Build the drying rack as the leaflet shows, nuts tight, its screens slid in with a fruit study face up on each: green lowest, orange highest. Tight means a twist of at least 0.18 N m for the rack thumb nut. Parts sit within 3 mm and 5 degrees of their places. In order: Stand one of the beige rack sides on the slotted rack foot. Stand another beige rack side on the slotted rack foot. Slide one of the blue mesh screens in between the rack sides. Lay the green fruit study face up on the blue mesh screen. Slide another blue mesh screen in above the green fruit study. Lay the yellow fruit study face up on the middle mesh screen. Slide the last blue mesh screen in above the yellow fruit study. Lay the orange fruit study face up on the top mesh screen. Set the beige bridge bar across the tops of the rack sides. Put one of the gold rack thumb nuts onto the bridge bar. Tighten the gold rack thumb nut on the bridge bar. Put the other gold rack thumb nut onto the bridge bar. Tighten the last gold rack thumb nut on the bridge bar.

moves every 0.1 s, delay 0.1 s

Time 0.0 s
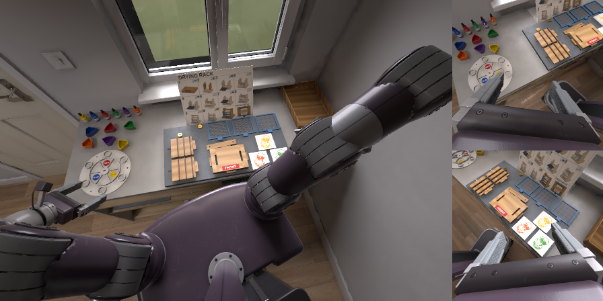C564 R566657338445573540547488587094e575551303 L381656285518573566590514460094e395550243

hold
B496498496
B486493487
B473486474
B462480463
L506496496 B453476454
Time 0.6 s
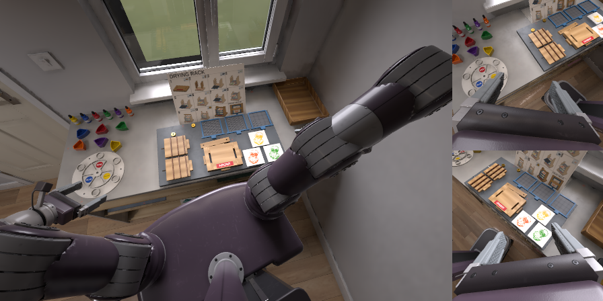C564 R567657337446574540547488587094e578551301 L382657284519573565590513459094e398550241

R504500498 B448475450
B448475450
B451476453
B459480460
B471485471
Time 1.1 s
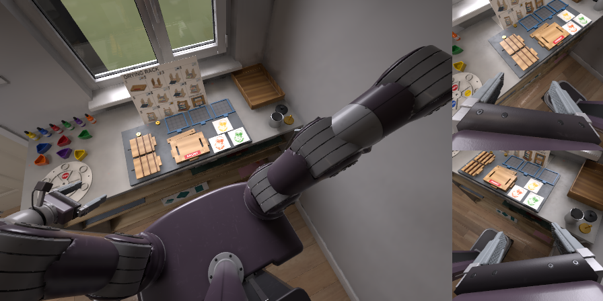C563 R565657338445573540548488587094e571551306 L381656285518573566590514460094e392550244

B484492483
hold
hold
hold
hold
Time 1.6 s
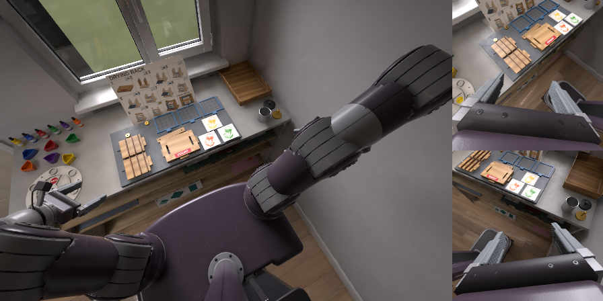C564 R566657338445573540547488587094e576551302 L381657285518573566590514460094e396550243

hold
hold
hold
hold
hold
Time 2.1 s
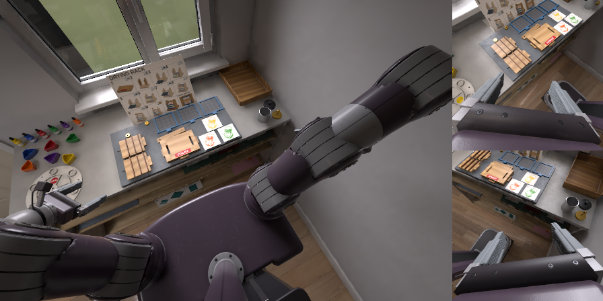C564 R566657338445573540548488587094e575551303 L381656285518573566590514460094e395550244

R500503500e500504500 L500504500e500504500
R500510499e500510500 L500510499e500510500
R500517499e500517500 L500516499e500517500
R500523500e502522501 L500522500e498522500
R500526500e503525502 L500526500e496525501
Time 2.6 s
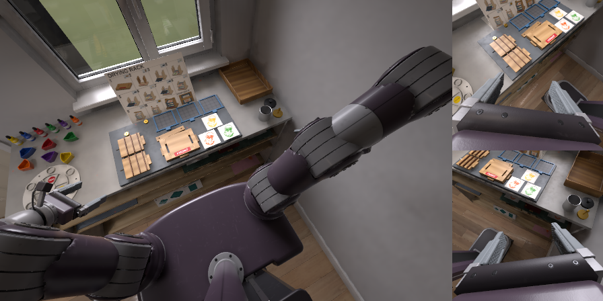C564 R566658338445573540547488587094e576551303 L381657285518573566590514460094e395550243

R500523500e501523501 L500524500e498523500
R500521500e500522500 L500522500e500522500
R500520499e499521500 L500520499e501521500
R500520499e500521500 L500521499e500521500
R500521500e500521500 L500521500e500521500
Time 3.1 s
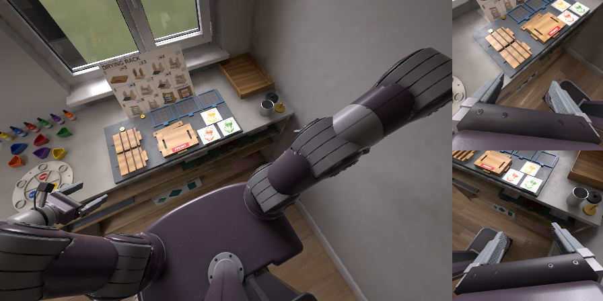C564 R566659338445573540548488587094e577551303 L381658285518573566590514460094e394550244

R499520500e499521500 L500520500e501521500
R499520500e499521500 L500520500e501521500
R500519499e499520499 L500519499e501520500
R500515499e497517498 L500515499e504517499
R500507500e496510498 L500508500e504510499
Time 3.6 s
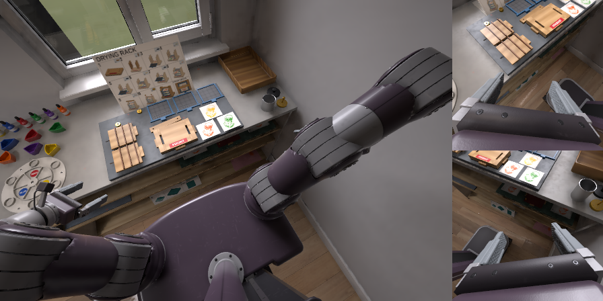C564 R566658338445573540548488587094e576551303 L381657285518573566590514460094e394550244

hold
hold
hold
hold
R496501500500497499494 L500501502500503501492
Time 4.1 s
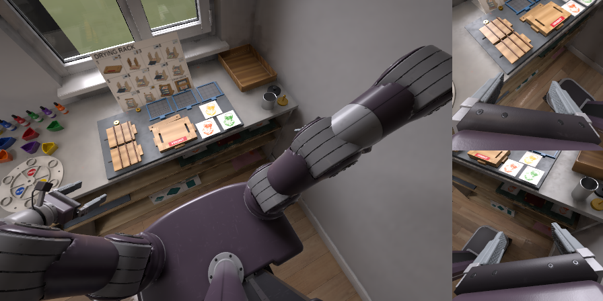C564 R566657338445573540547488587094e575551302 L381656285518573566590514460094e395550243

R475505505498483495500 L502505514498520507500
R452508510496468491488 L503510527496538513491
R441510514496460488500 L503514535495546518500
R441510514497457486494 L501515536497546520492
R443509513500456486500 L501514534498546520500
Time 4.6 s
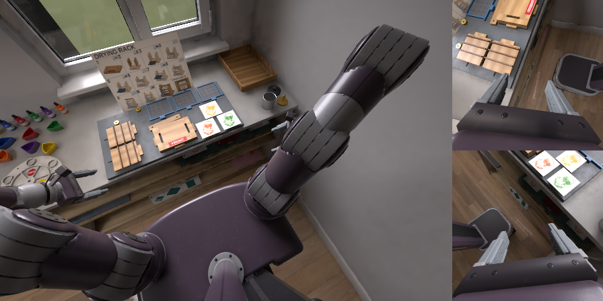C564 R549660341443581514508489599082e564549314 L382660294532581549559523423077e394553255

R444508513502456487494 L501513534498546520491
R445508514504458487500 L500513535498546520500
R445508516507460487494 L499513537499546521500
R445508518510462489500 L498514539499546521500
R445508520512464490494 L497514541499545521500
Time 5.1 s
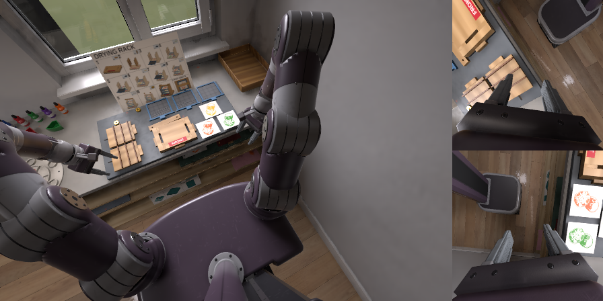C564 R517666350474595481428494569064e534550328 L381669316525596513461523411060e399560276

R444508521513468492500 L497514543499545521500
R443508521514471493494 L497512542499542520500
R443508523516473495500 L499507526499527514500
R442507523517475496494 L500502508
R441506522517477498500
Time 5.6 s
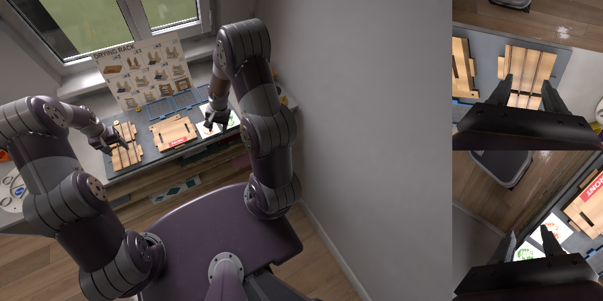C564 R487671361496600497402496518046e508554328 L379675334498600501410499456060e409569292

R440506522517479499500
R439507524518481501500
R440507524517483502500
R440506523517484502500
R439505523517485503500
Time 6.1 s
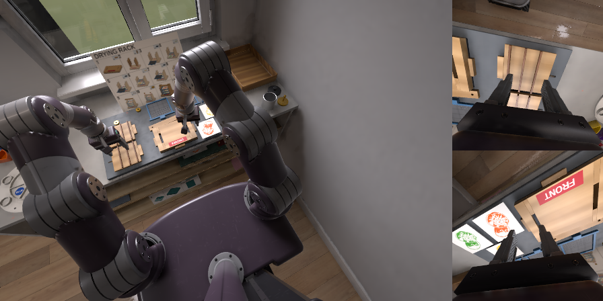C564 R455675374493596525402498481046e489564326 L379675334498600501411499455060e409569293

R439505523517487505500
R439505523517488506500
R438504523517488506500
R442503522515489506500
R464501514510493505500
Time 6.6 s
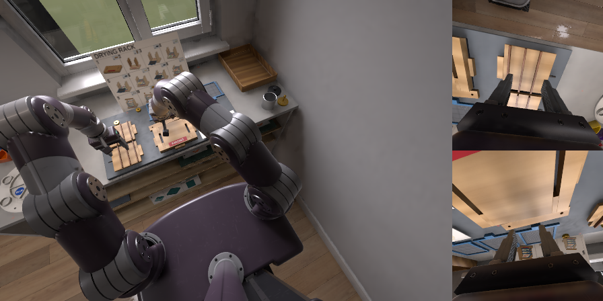C564 R422679385478585548409500458046e475580324 L380675334498600501411499455060e409569293

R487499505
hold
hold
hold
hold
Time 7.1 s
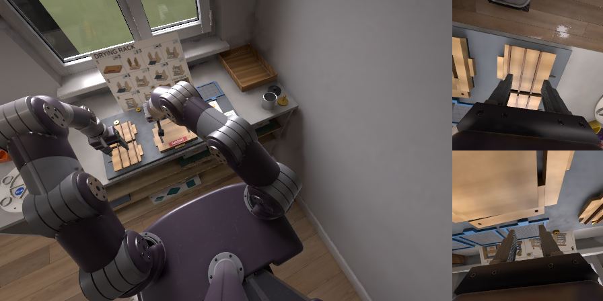C564 R416679388473581552411499455046e472587323 L379675334498600501411499455060e409569293

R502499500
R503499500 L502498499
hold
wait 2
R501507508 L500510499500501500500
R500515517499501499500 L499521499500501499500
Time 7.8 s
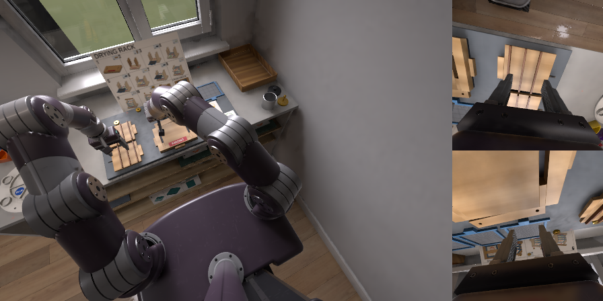C564 R416679388473581552411499455046e472587324 L380675334498600501411499455060e409569292

R499520519 L498525500
R497519517499500500500 L498521500499500499500
R497514511 L499515499
R498508505 L500509499
R500503502
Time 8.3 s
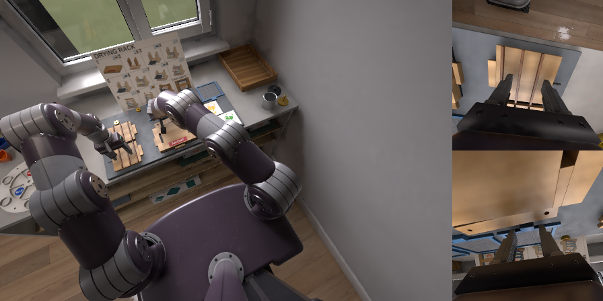C564 R415687396475582551410500456046e471599328 L379685334500600500410500456060e406577295

hold
hold
hold
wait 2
R501498498
hold
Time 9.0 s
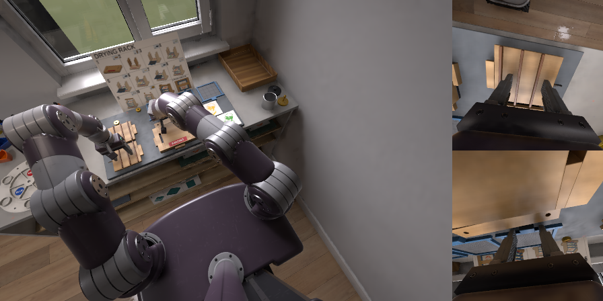C564 R414689397474582551410500455046e471601329 L378687334500600500410500456060e406578296

hold
hold
R502499499500500500460 L501499500500500500460
R502499499500500500460 L501499500500500500460
R501499499500500500472 L501499499500500501460
L501499499500500501490
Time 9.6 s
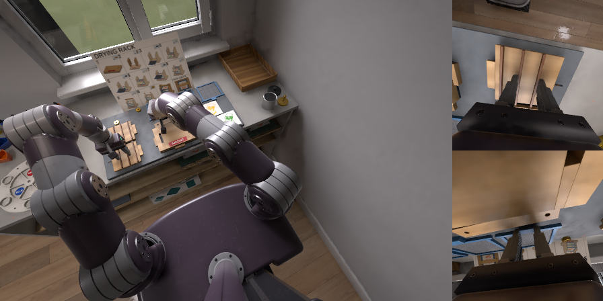C564 R414689397474582551411500455027e471601329 L378687334500600500410500456039e406578296

R501492499 L501492499500500500490
R502479499 L501479499500500500490
R508463498495508506500 L513471506501504500500
R519450495485522515500 L535471517502509501500
R534452492478531519500 L547476524504513503500
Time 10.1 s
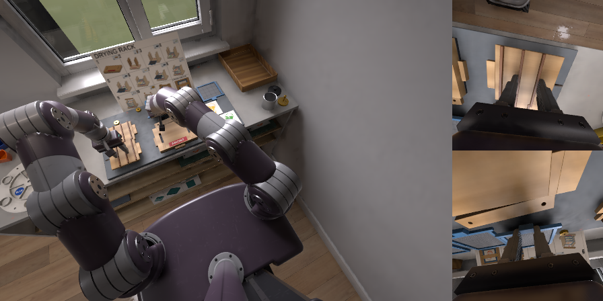C564 R415681396474582550409496459027e473593329 L381680335500600501409500457039e409573294

R548466490475532517500 L546480525508515504500
R557481491483525514500 L536484523515516507500
R561490493499513510500 L525487520523516510500
R562495495511504506500 L518488516527515512500
R561497496516502504500 L515488514527513513500
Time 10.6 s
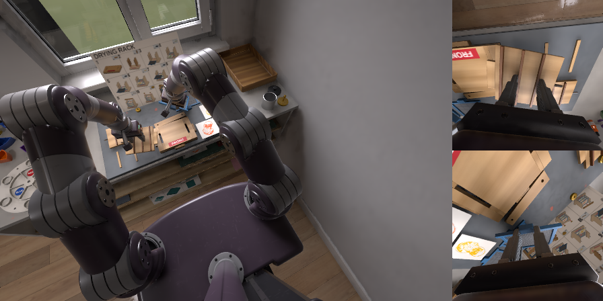C564 R439666393469586540407463507027e488568329 L399671348490597523402494483039e423562293

R560497497517503504500 L515488514526512514500
R564497498519505503500 L520488517527514515500
R566498496518501499500 L523487518528516517500
R568501493511489485500 L527486518527519519500
R566507491504477473500 L529486518526523521500
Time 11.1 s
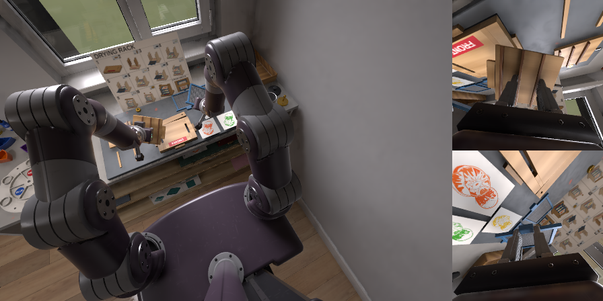C564 R472664391465568565410457497027e503561330 L409665358479569569404471500039e430561292

R561520490498470467500 L529489516523530524500
R551526491496471469500 L528491514521536526500
R529516495497483482500 L527493513520537525500
L527494510521536521500
R500499499500499498500 L526495507522535518500
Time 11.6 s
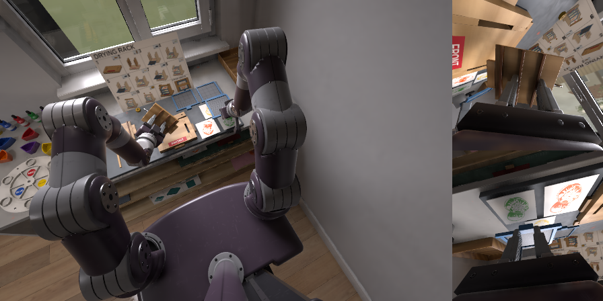C564 R499673387473582551410498456027e518560334 L424659367505531595436428527039e426574298

L525495505522534516500
R500499499 L524495504522533515500
L523496503522533514500
L521497502521533512500
L520498500519533511500
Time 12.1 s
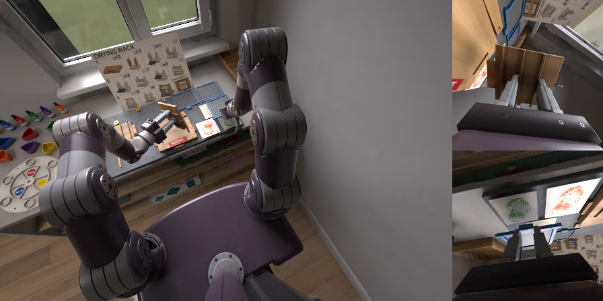C564 R499673387475582551410500455027e518560334 L438657371557505582479404520039e416590301

L518499499516532510500
L515501498513528508500
L508506497508516505500
L502509498
L500510498500500500500
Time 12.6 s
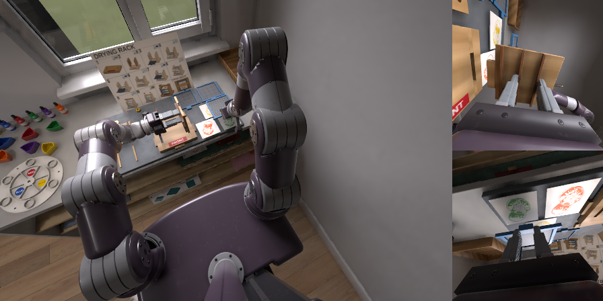C564 R499673387475582551411500455027e519560334 L446659372590501544501400500039e414606305

L500510498
hold
L500501499
L500499499
hold
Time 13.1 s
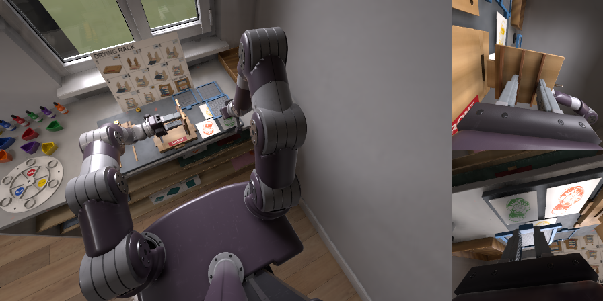C564 R499673387475582551411500455027e519560334 L446663372590501544501400500039e414610306

hold
hold
R499499499
L499498499
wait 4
L501501499501500500500
L502503500
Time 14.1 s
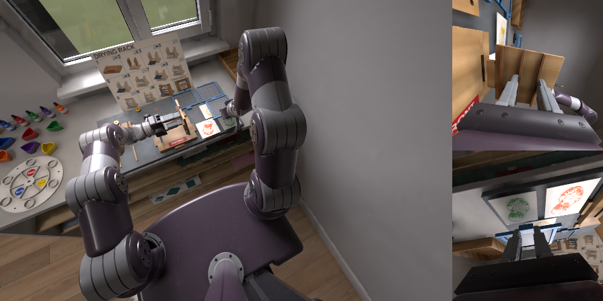C564 R499673387475582551411500455027e518560334 L446662372590501544501400500039e413610306

L503503501501500500500
L502503501
L501504500
L501504499
L501504499
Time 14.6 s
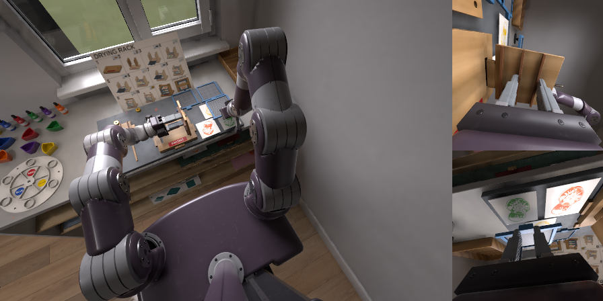C564 R499673387474582551411500455027e518560334 L447665372590501544501400499039e414613306

L501505499
L500499499
L501499499
L501499499500500501500
hold
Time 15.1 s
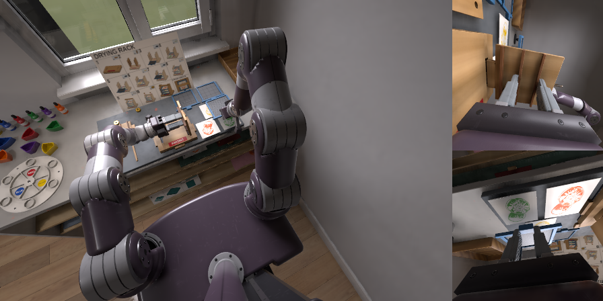C564 R499673387475582551411500455027e518560334 L447665373590501544501400499039e414613306

hold
hold
hold
L500500499
L500501499
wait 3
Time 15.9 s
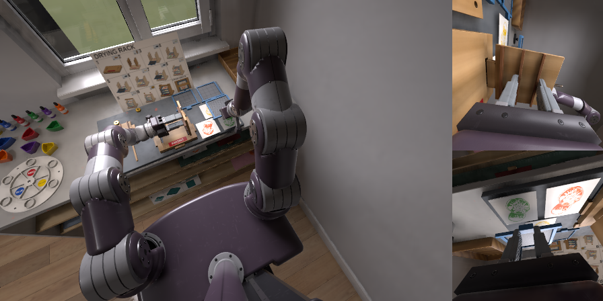C564 R499673387475582551411500455027e518560335 L447665373590500544501400499039e414613306

hold
L501502499
hold
L501501499
hold
L501501498
hold
L500502498
L499501498
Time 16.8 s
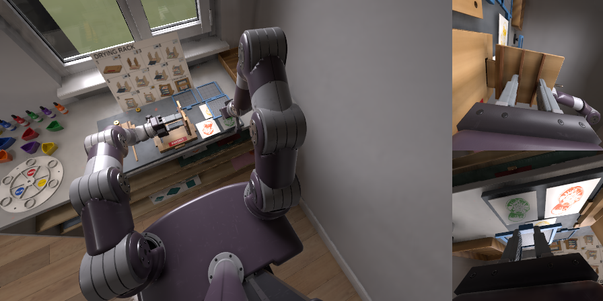C564 R499673387475582551411500455027e518560334 L447665373590500545501400498039e414613306

L499501499
L500502500
hold
L500501501
hold
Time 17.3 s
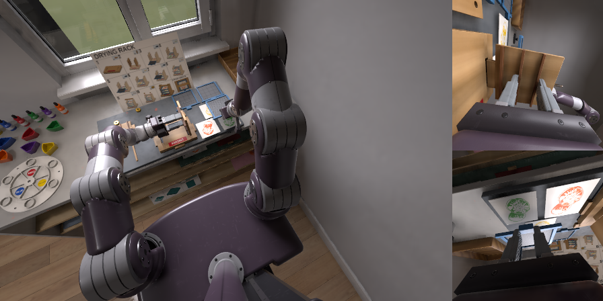C564 R499673388474582551411500455027e518560335 L447665373590500544500400498039e414614306

L501502501
L502501500
L503501499
hold
L503502497
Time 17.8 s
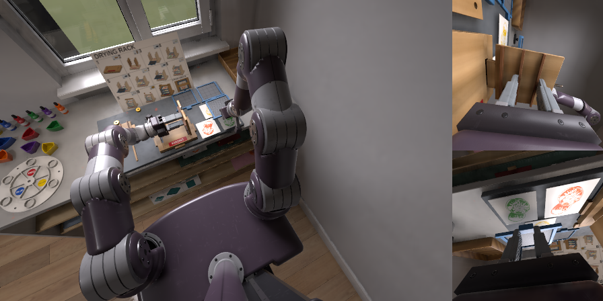C564 R499673388475582551411500455027e518560335 L447665373590500544501400499039e414614306

hold
L503501496
L502501496
L502502495
L501502496
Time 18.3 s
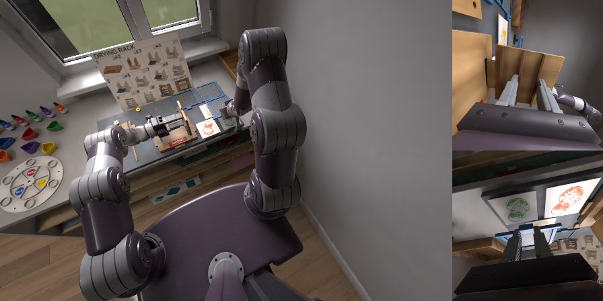C564 R499673387475582551411500455027e519560334 L447665373589500545501400497039e415613306

L499502497
L497501498
L497502498
L496502499
hold
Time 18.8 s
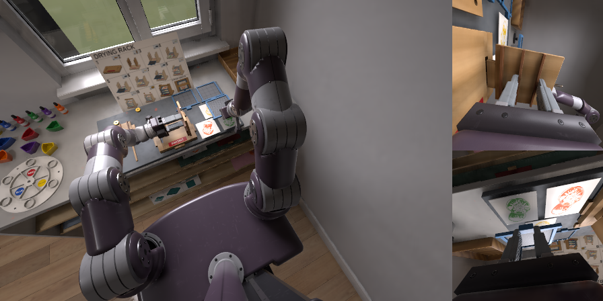C564 R499673387474582551411500455027e518560334 L447665372590499544500400498039e414613306

L499502500
L501502499
hold
hold
L500501499
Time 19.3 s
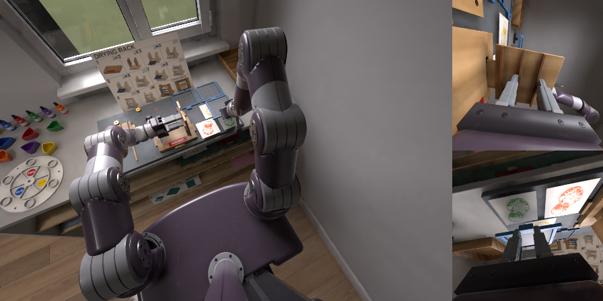C564 R499673388475582551411500455027e518560335 L447665372590500544500400499039e414613306

L499502500
L499502501
L498501502
L499501500501500502500
L500501498501501502500
L501502497501502501500
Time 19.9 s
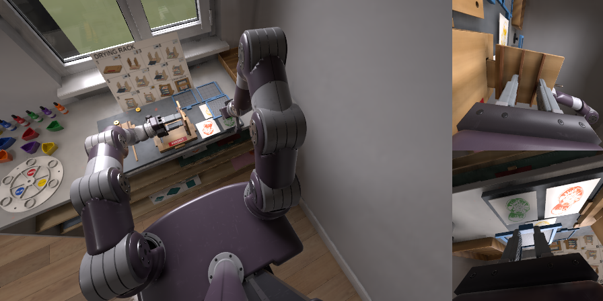C564 R499673388475582551411500455027e518560335 L446665373590500544500400499039e414614306

L501502498500502501500
hold
L500501498
L500502500
L500502501
